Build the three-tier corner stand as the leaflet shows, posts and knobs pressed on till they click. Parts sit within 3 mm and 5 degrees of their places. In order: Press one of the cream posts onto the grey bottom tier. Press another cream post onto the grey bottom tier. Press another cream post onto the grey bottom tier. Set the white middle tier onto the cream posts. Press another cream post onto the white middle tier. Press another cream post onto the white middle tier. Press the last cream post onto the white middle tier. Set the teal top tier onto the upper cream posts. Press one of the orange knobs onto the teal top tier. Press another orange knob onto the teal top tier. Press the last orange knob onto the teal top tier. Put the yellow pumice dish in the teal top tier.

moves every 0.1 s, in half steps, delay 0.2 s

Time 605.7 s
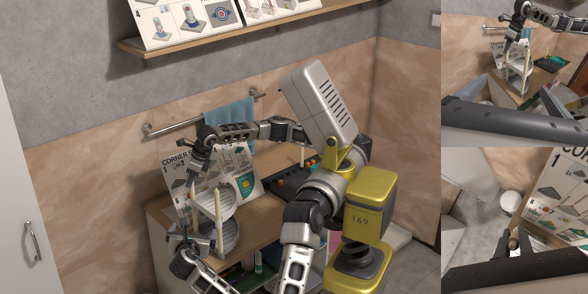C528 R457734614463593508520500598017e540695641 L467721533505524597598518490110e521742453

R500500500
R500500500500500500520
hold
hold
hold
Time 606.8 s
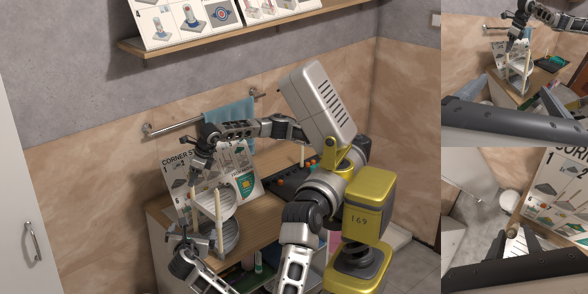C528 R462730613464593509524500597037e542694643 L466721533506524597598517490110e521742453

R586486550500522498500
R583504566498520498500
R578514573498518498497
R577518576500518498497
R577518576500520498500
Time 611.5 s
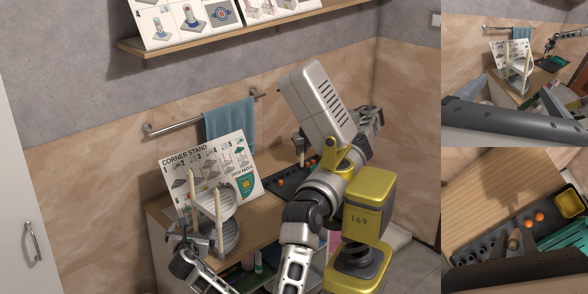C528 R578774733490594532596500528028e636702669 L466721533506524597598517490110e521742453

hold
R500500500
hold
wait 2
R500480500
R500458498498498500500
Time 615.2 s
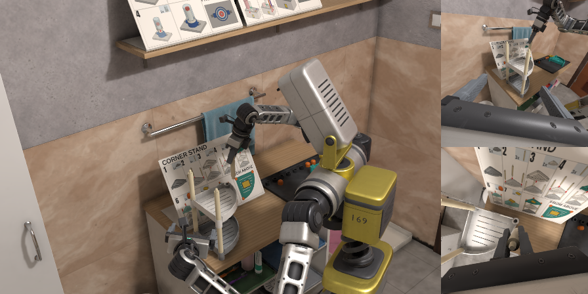C528 R496723635469594514541500591017e568696668 L466721533506524597598517490110e521742453

hold
R491502506
R479506510
R474510511
R475514510
R483518509
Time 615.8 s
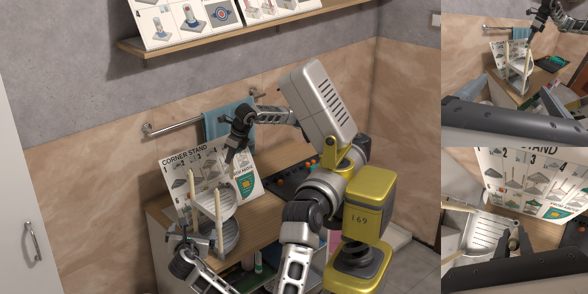C528 R493724637469594514541500591017e567696667 L466721533506524597598517490110e521742453

R491520506
R496518503
R500518500
R500522500
R500524500
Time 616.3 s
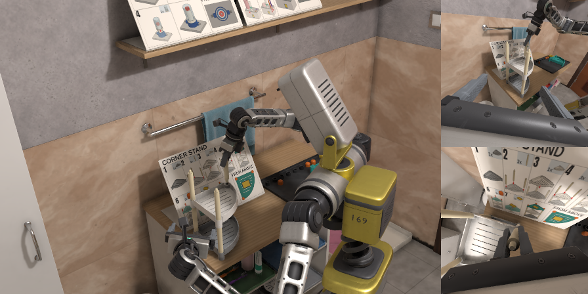C528 R489728638469594514541500591017e566698666 L466721533506524597598517490110e521742453

R500524500
R500526500
R500526500
R498534500
R498536500
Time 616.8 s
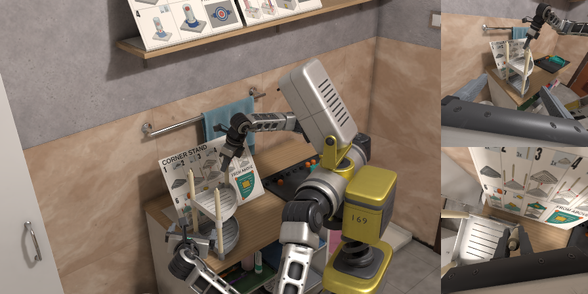C528 R489733638468594514541500591017e566701667 L466721533506524597598518490110e521742453

hold
hold
hold
R498518500
R500504500
R500500500
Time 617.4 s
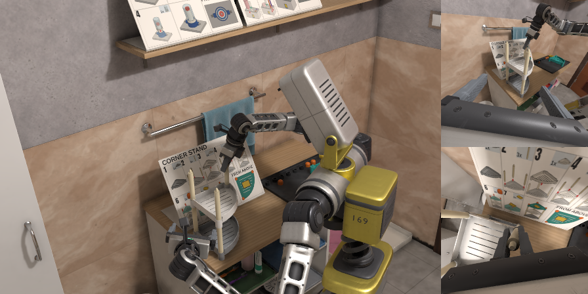C528 R489733638468594514541500591017e566701667 L466721533505524597598518490110e521742453

R500500500500500498520
hold
hold
hold
R504496497
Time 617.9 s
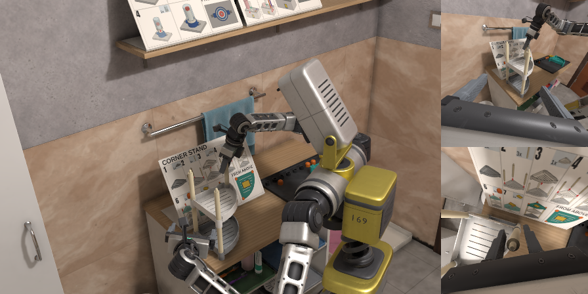C528 R489734638469594514541500591037e566701666 L466721533506524597598517490110e521742453

R515486493
R530474488500504500500
R552464487500508500500
R574462491500510500500
R589478510500512500500
R595500530498514498497
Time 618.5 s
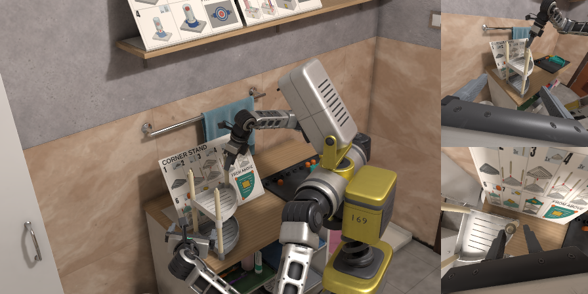C528 R496729636469594515544500590037e569699668 L466721533506524597598517490110e521742453

R593520542498512498500
R588530549500512498500
R587536554500512498500
R587536554500510498500
R587534554500510498500
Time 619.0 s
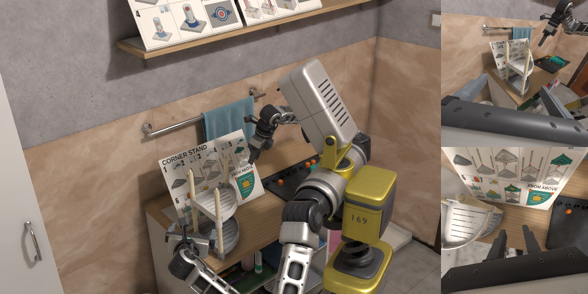C528 R520729644471594518553500585034e590700676 L466721533506524597598517490110e521742453

R585534554500512498497
R585534554500512498500
R584534552500510500500
R586534552500510500500
R587534554500512498500
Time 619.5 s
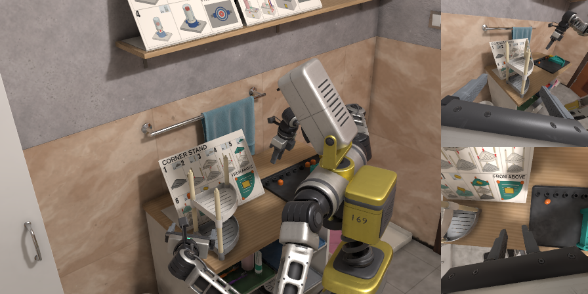C528 R543738659474594520562500579031e622701675 L466721533506524597598517490110e521742453

R585534554500512498500e599472442
R585534554500510500497e588472435
R587534554500510500500e575474434
R587532554500512500500
R586534552500512498500
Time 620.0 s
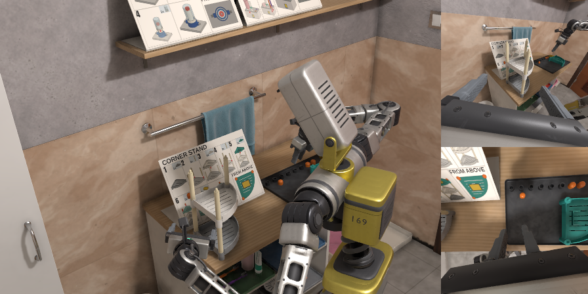C528 R566748673477595522569500572030e651694660 L466722533506524597598517490110e521742453

R584534552500512498500
R583538554500512500500
R581542555500510500500e524492465
R568550551500510498500
R553556545500510498500
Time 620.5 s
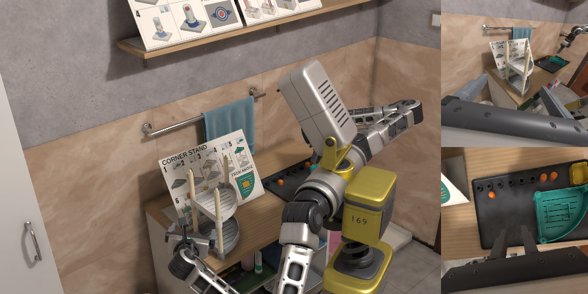C528 R589757687479595524577500564028e664687645 L466721533506524597598517490110e521742453

R535550534500508500500
R520534523500506500500
R508516511
hold
R500500500
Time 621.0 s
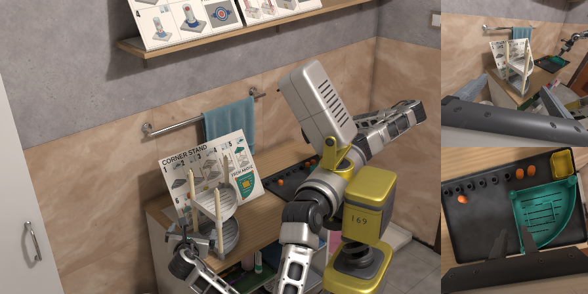C528 R601770698481595525581500558028e664687645 L466721533506524597598517490110e521742453

hold
R500502500
R496512503
R493526507
R492540512
R492546514
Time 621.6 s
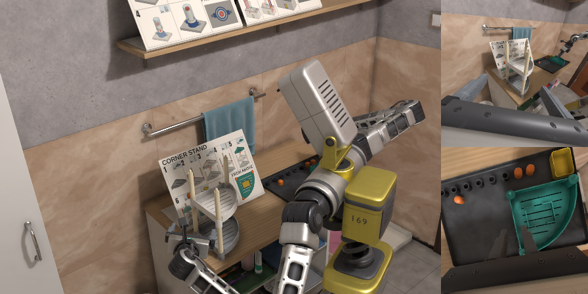C528 R601771699482595526582500558028e664688646 L466721533506524597598517490110e521742453

R492548514
R492546514
R492538512
R495528507
R498514502
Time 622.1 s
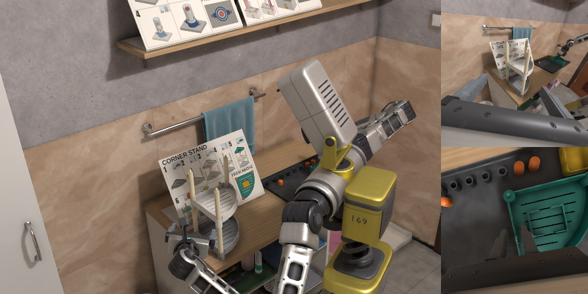C528 R599784702482595525582500558028e658691653 L466721533506524597598517490110e521742453

hold
hold
R500500500500500500472
hold
hold
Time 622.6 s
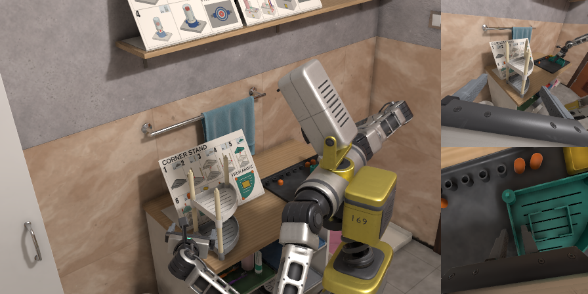C528 R599787703482595526582500558025e656692655 L466721533506524597598517490110e521742453

hold
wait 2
R498480500
R498458500
R495430497e524490473
R490412492e527494469
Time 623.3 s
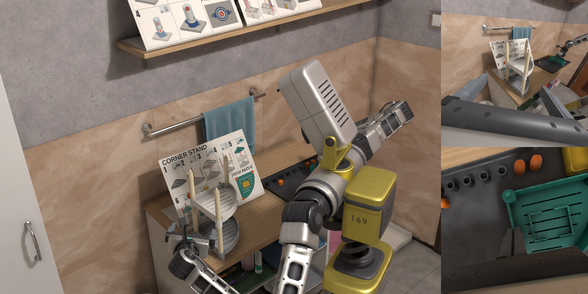C528 R598784703482595525582500558002e657692655 L466721533506524597598517490110e521742453

R476406482
R464410472
R450418460
R439428452500498500500
R432438447
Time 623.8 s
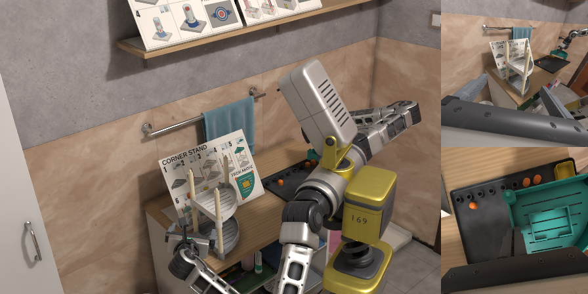C528 R593761698482595526582500558002e662690648 L466721533506524597598517490110e521742453

R429442446
R429444444
R429444442
R427444444
R427444444
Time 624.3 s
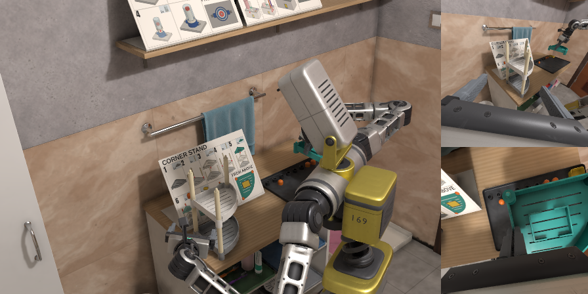C528 R574745683482595525581500558002e657692655 L466721533505524597598517490110e521742453

R429444444
R429444444
R429444444
R429444444e378502542 Le500500498
R429444444e377486528
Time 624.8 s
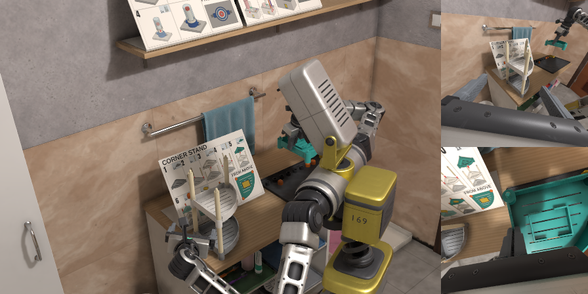C528 R555730668482595525581500558002e635698670 L466721533505524597598517490110e521742453

R429444442500498500500e381470517
R429446442e395446505
R429446444e407428492
R427446442e413418481
R424450440e419414470
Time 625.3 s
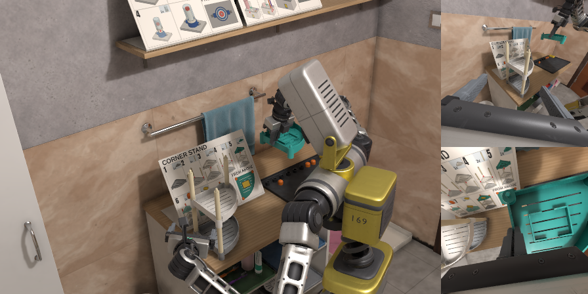C528 R536715653482595525581500559002e604692677 L466722533505524597598517490110e521742453

R424456438e426414460
R424462438e430418452
R422470437e425438446
R419478435e422450441
R417488434e424458436
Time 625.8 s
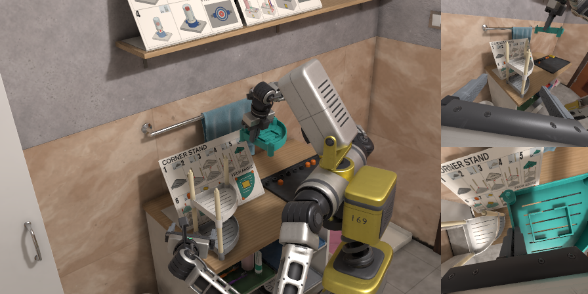C528 R516703636482595525581500558002e582670668 L466721533505524597598517490110e521742453

R417492434e425470434
R417502434
R417510436
R422518439502498500500
R429520444
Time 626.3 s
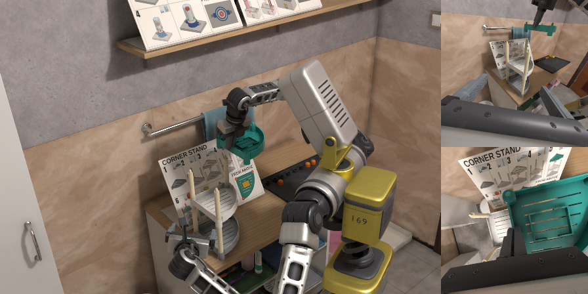C528 R493701618482595525581500559002e561660650 L466721533505524597598517490110e521742453

R446518457
R464514472
R484508489
hold
hold
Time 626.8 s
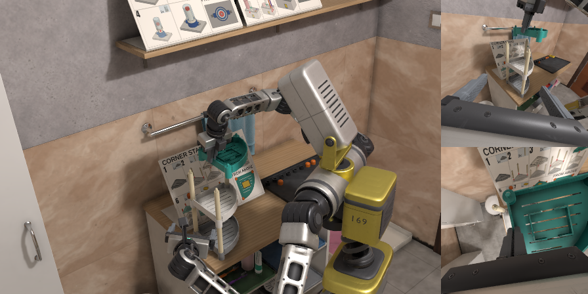C528 R479706606482595525581500559002e547663635 L466721533505524597598517490110e521742453

hold
R481500487
R465502474
R458506469
R463508474
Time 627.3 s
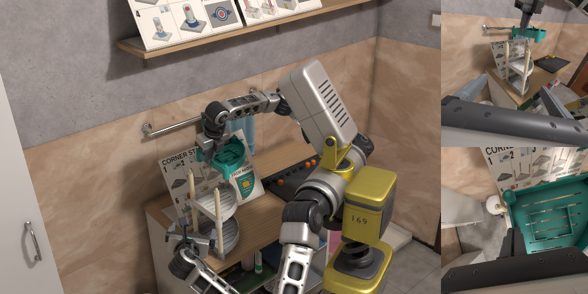C528 R476706605481595525581500559002e546664633 L466721533506524597598518490110e521742453

R472510483
R484512489
R493514495
R498516498
R500518500
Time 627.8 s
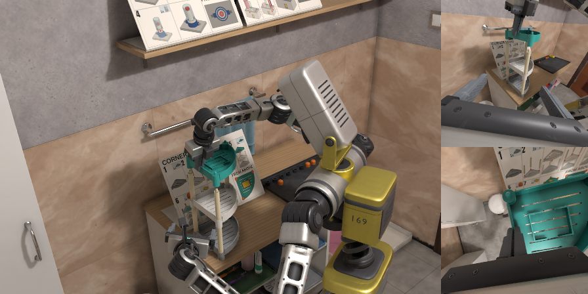C528 R468709599482595525581500559002e540667623 L466721533506524597598517490110e521742453

R500520500
R500520500
R500518500
R502510500
hold
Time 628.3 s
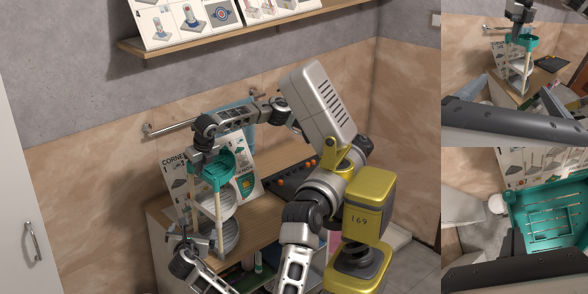C528 R468714599481595525581500559002e539669624 L466721533506524597598517490110e521742453

R500504500
hold
R500500500
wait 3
R500500500500500500526
R500502500
R500504500
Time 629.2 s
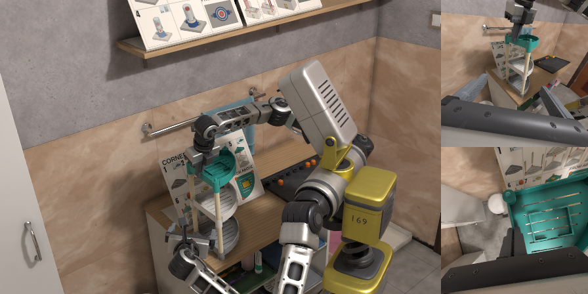C528 R468714599481595525581500559002e539669624 L466721533506524597598517490110e521742453

hold
hold
R504484497
R509464492
R522442498
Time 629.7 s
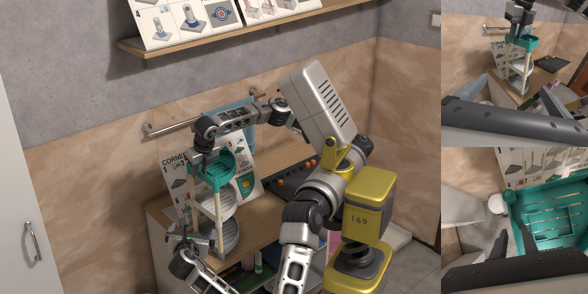C528 R468715599481595525581500559028e539669624 L466721533506524597598517490110e521742453

R536432510
R553444537
R566466561
R571482579500500500500
R574490582
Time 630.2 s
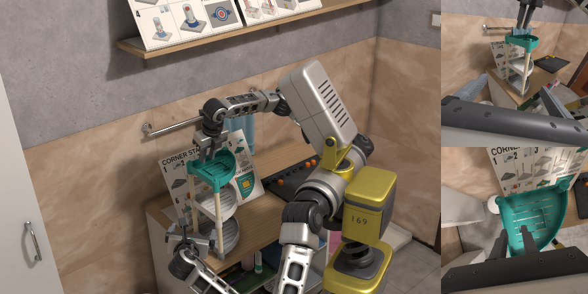C528 R478701603481595526580500559028e544662629 L466721533506524597598517490110e521742453

R574496582
R574500584502502500503
R574506584
R572514583
R569526581
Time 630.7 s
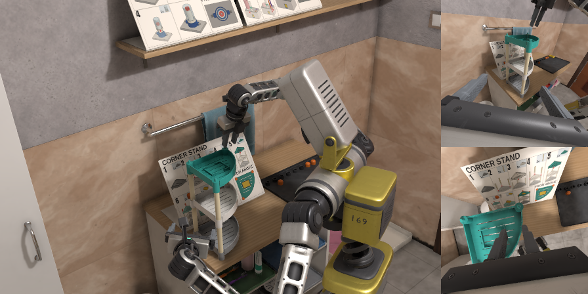C528 R497699626480594526581500559031e563661652 L466721533506524597598517490110e521742453

R569538577
R566550573
R561558570500500500500
R557566567e581542532
R554574561
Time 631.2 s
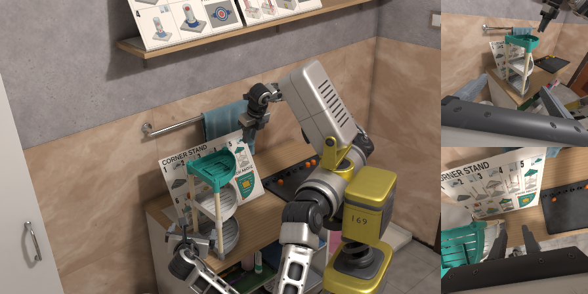C528 R516708647480594526581500559031e585669668 L466721533506524597598517490110e521742453

R551578556502502500500
R548582554502502500503
R548584554
R548584554
R548582554
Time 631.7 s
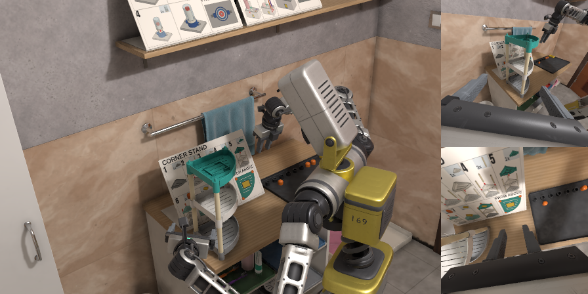C528 R530729663480594527581500558034e605682675 L466721533506524597598517490110e521742453

R548582554
R548584554
R546584555502500502500
R547584557
R544584555
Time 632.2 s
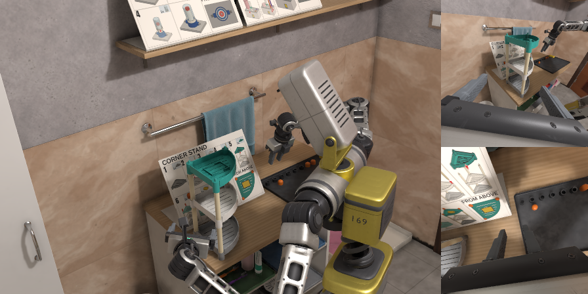C528 R543752678480594527581500558034e623694674 L466721533506524597598517490110e521742453

R539580556
R530576556
R521562547
R512542532
R505522517
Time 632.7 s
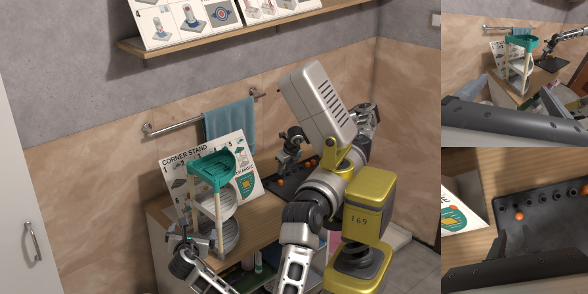C528 R553774693480594528581500558034e632700671 L466721533506524597598517490110e521742453

hold
hold
hold
hold
R497516505e489496506
R492534510e475498510
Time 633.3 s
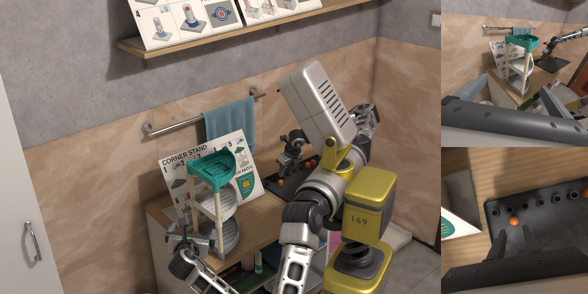C528 R554778696480594528581500558034e632701671 L466721533506524597598517490110e521742453

R488548514
R489554516
R490548514
R492534510
R497518505
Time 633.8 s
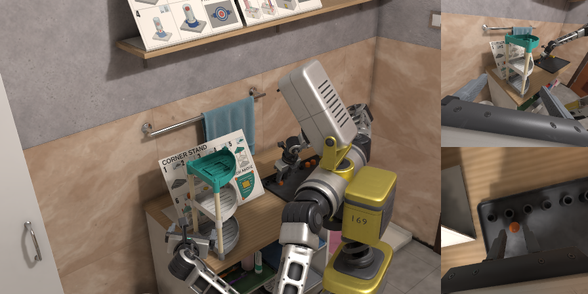C528 R551788699480594528581500558034e626701674 L466721533505524597598517490110e521742453

hold
hold
R500498500500502500466
hold
R498500500
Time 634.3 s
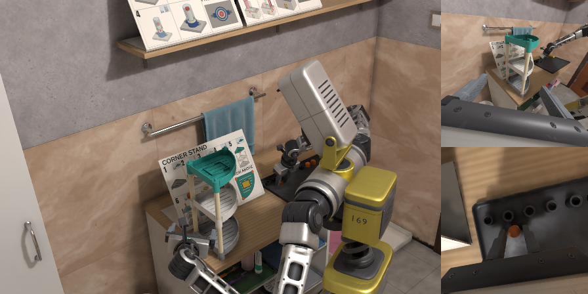C528 R551792700480594528581500558032e623703674 L466721533506524597598517490110e521742453

hold
hold
hold
R500480500500498500500
R500456500
R497428496500494500500
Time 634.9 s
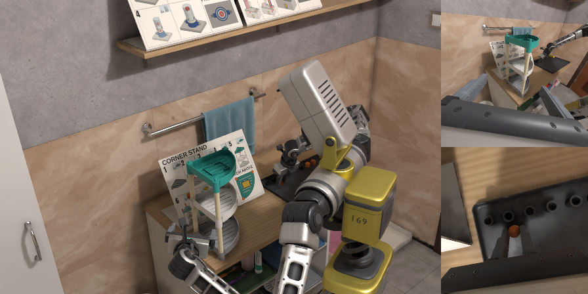C528 R550792700480594528582500558023e622703674 L466721533506524597598517490110e521742453

R492410489500490500500
R482402479500486500500
R474402470500486500500
R464408458500486500500
R456414449500486500500e479478506
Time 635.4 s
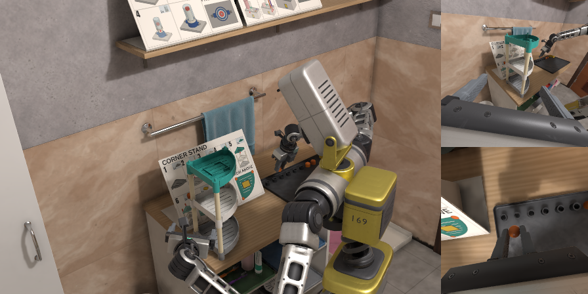C528 R548770697477594527576500565023e629699673 L466721533506524597598517490110e521742453

R451420442500486500500e469476510
R451424440500486500500e457472510
R448426438500486498500
R448424438500488500500
R448424438498488500500
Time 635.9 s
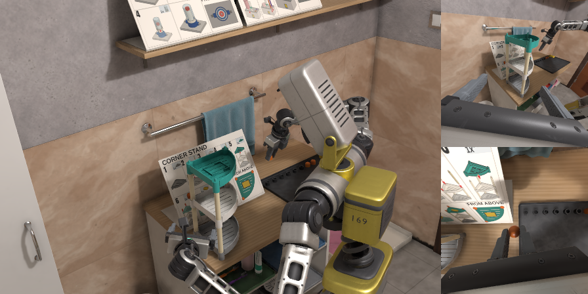C528 R536747682474594524567500574023e623694674 L466722533506524597598517490110e521742453

R449424440498486500500
R449424440500486500500
R448424438500486500500
R448426438500486500500e435452489
R448424438500488500500
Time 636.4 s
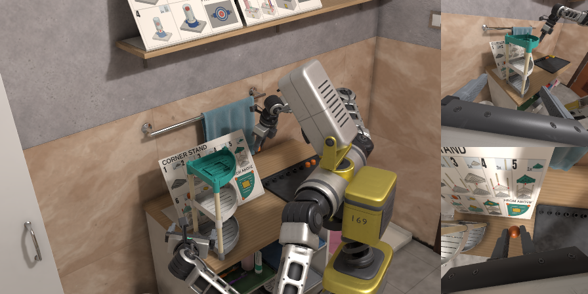C528 R522727666472594520558500582023e608684675 L466721533506524597598517490110e521742453

R448424438500488500500
R448424438500486500500
R446428439500486500500
R444432437500486500500
R437440432500484502500
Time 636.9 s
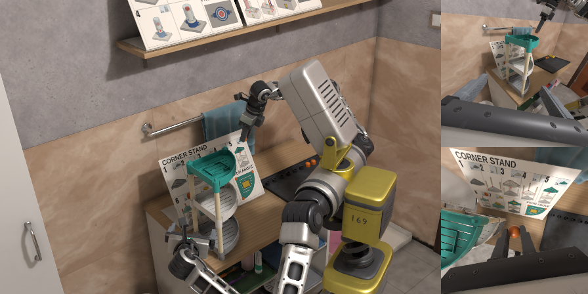C528 R508706649470594517547499588023e590672671 L466721533505524597598517490110e521742453

R431452431500484502500e430464452
R424468430498484500500e427472446
R418484429500482500500
R416502430500482502500
R415518434500484502500
